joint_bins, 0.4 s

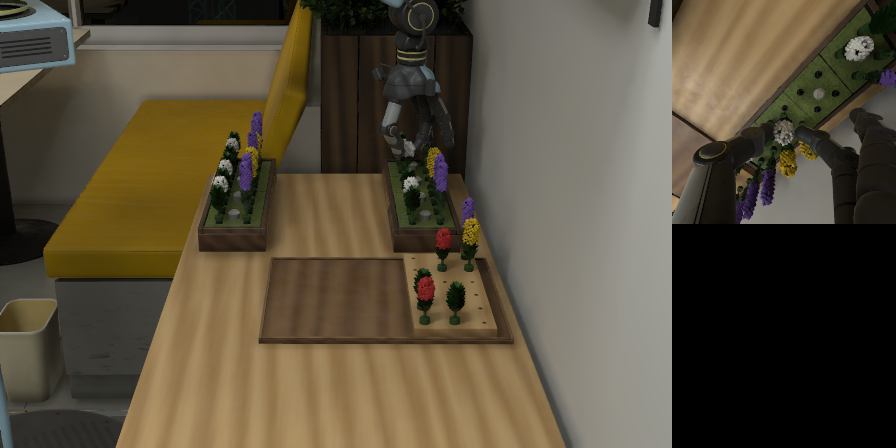R joints 12 64 -1 76 1 41 -24, 837 -172 165, -1 0 -100, 98 19 -1, 28, tips 0 -26 175, 30 94 177, 0 25 178, -30 96 176. Torso joints 748. Base. Camera -224 -1707 780, 46 80 -39, 87 -50 0

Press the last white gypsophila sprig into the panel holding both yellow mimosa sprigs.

128 136 128 123 128 124 128 21 128 128 128 128 128 128 128 128 128 128 128 128 128 128 128 128
